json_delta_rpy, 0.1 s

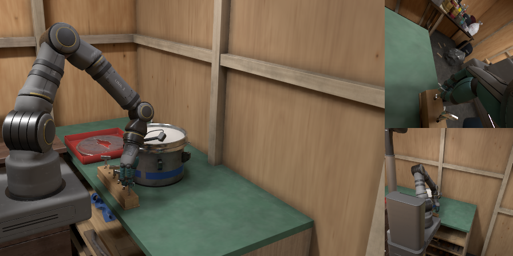R 322 -2 83, -1 3 -100, -76 -65 -1, 2, tips 12 31 104, 21 45 106, 5 47 105. Base. Camera -92 -998 618, 51 80 -32, 85 -53 2

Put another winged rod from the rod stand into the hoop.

{"arm": {"position": {"x": 0.8, "y": -1.1, "z": 10.0}, "grip": 0.00}}
